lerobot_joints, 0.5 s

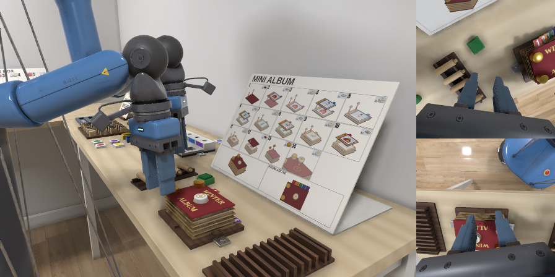R joints -3 -5 115 -2 -106 -43, 409 -204 92, 6 -3 -100, -72 70 -6, 36. L joints -34 5 106 0 -103 -148, 417 -11 106, 11 -8 -99, -3 -100 7, 30. Torso joints 794. Base. Camera 532 -716 317, -6 96 -26, 100 6 -2
{"right_j1.pos": -3.2, "right_j2.pos": -5.1, "right_j3.pos": 114.6, "right_j4.pos": -1.9, "right_j5.pos": -106.2, "right_j6.pos": -43.3, "right_grip.pos": 38, "left_j1.pos": -33.8, "left_j2.pos": 4.7, "left_j3.pos": 106.0, "left_j4.pos": 0.2, "left_j5.pos": -103.1, "left_j6.pos": -147.8, "left_grip.pos": 32, "t1.pos": 794.3, "forward.pos": 0.0, "left.pos": 0.0, "turn_left.pos": 0.0}

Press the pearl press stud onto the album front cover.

{"right_j1.pos": -1.1, "right_j2.pos": -19.5, "right_j3.pos": 126.3, "right_j4.pos": -3.1, "right_j5.pos": -100.4, "right_j6.pos": -34.3, "right_grip.pos": 38, "left_j1.pos": -33.8, "left_j2.pos": 4.9, "left_j3.pos": 105.7, "left_j4.pos": 0.2, "left_j5.pos": -103.1, "left_j6.pos": -147.9, "left_grip.pos": 32, "t1.pos": 794.3, "forward.pos": -0.1, "left.pos": 0.0, "turn_left.pos": 0.0}
